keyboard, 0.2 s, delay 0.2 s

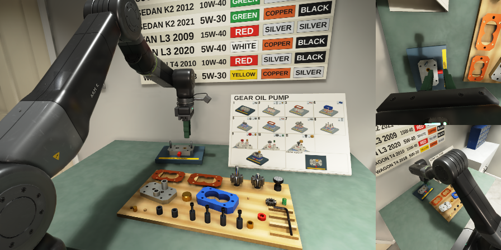R -17 286 849, -1 100 0, -16 0 -99, 25. Base. Camera 410, -1 28 96, 100 5 0

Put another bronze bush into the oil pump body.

> d16 f2 s44
